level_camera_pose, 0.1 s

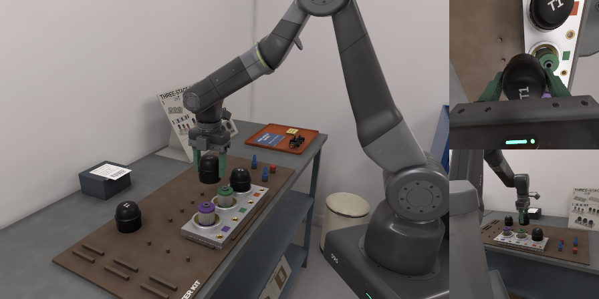R -43 407 829, 0 100 0, 89 0 -46, 68. Base. Camera 543, 0 38 92, 100 0 0
R489602457500600500589500454068 B500500500

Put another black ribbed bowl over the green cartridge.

R495600454500600500598500481058
